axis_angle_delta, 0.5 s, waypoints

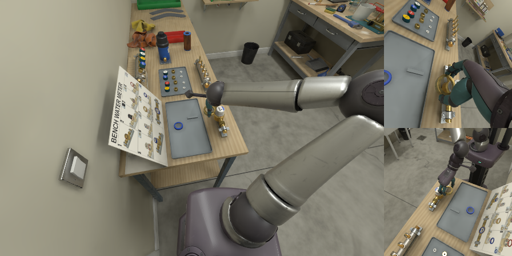R 518 90 120, -1 0 -100, 100 -9 -1, 52, tips 15 14 124, 24 80 125, 6 81 125, -10 42 56, -22 41 51. Camera 14 156 687, 57 2 -82, 4 -100 0

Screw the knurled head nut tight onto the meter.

position: 2.8 -6.0 0.6; rotation: 0.03 -0.04 1.00 4.1; gripper: 3.7; thumb: 0.2 3.1 -0.7; index: -0.1 -1.5 -0.2; middle: -0.1 -1.4 -0.3; ring: 0.0 0.0 0.0; little: 0.1 -0.1 0.1
